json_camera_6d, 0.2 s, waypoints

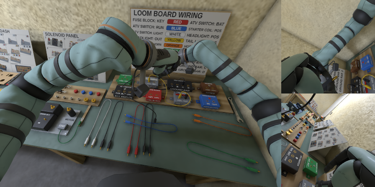R 94 -117 562, -31 51 81, -84 -55 3, 12, tips 13 22 104, 13 57 105, 5 37 63. L 86 -64 353, 24 32 92, -86 51 4, 2, tips 14 -27 91, 16 -45 92, 5 -38 52. Base. Head -3 43. Camera 543, 0 -67 -75
{"right": {"position": [0.094, -0.117, 0.562], "rotation": [-0.456, 0.665, -0.591, -0.835, -0.549, 0.026], "gripper": 0.012, "thumb": [0.013, 0.022, 0.104], "index": [0.013, 0.057, 0.105], "middle": [0.005, 0.037, 0.063]}, "left": {"position": [0.086, -0.064, 0.353], "rotation": [0.452, 0.797, -0.400, -0.859, 0.509, 0.044], "gripper": 0.002, "thumb": [0.014, -0.027, 0.091], "index": [0.016, -0.045, 0.092], "middle": [0.005, -0.038, 0.052]}, "base": [0.000, 0.000, 0.000], "head": [-0.052, 0.749]}

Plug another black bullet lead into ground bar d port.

{"right": {"position": [0.092, -0.116, 0.560], "rotation": [-0.436, 0.653, -0.619, -0.844, -0.535, 0.030], "gripper": 0.012, "thumb": [0.012, 0.022, 0.104], "index": [0.013, 0.057, 0.105], "middle": [0.005, 0.037, 0.062]}, "left": {"position": [0.064, -0.044, 0.388], "rotation": [0.323, 0.881, -0.345, -0.920, 0.377, 0.102], "gripper": 0.000, "thumb": [0.016, -0.046, 0.081], "index": [0.021, -0.025, 0.075], "middle": [0.005, -0.038, 0.052]}, "base": [0.000, 0.000, 0.000], "head": [-0.052, 0.748]}
